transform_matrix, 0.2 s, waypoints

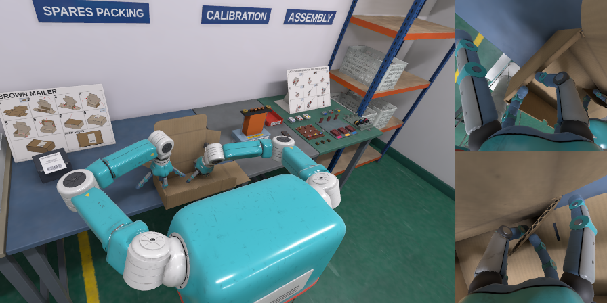R 531 -80 809, 48 5 -88, -78 -44 -45, 5, tips 0 -14 124, 76 0 122, 0 5 120, -76 0 122. L 462 120 877, 5 -1 -100, 100 1 5, 21, tips 0 18 123, 96 0 109, 0 -16 121, -90 0 114. Base. Camera -255 329 1663, 64 -45 -63, -48 -87 14
right matrix: 0.405 -0.780 0.477 0.531 -0.898 -0.437 0.049 -0.080 0.170 -0.448 -0.877 0.809; gripper: 0.005; thumb: 0.000 -0.014 0.124; index: 0.076 0.000 0.122; middle: 0.000 0.005 0.120; ring: -0.076 0.000 0.122
left matrix: -0.005 0.999 0.054 0.462 1.000 0.006 -0.013 0.120 -0.013 0.054 -0.998 0.877; gripper: 0.021; thumb: 0.000 0.018 0.123; index: 0.096 0.000 0.109; middle: 0.000 -0.016 0.121; ring: -0.090 0.000 0.114
base: 0.000 0.000 0.000

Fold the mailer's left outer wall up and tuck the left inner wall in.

right matrix: 0.405 -0.782 0.474 0.533 -0.899 -0.436 0.048 -0.080 0.170 -0.446 -0.879 0.807; gripper: 0.019; thumb: 0.000 -0.016 0.124; index: 0.088 0.000 0.115; middle: 0.000 0.017 0.123; ring: -0.089 0.000 0.114
left matrix: -0.002 0.998 0.057 0.465 1.000 0.002 -0.008 0.123 -0.008 0.057 -0.998 0.857; gripper: 0.041; middle: 0.000 -0.035 0.129; ring: -0.094 0.000 0.110
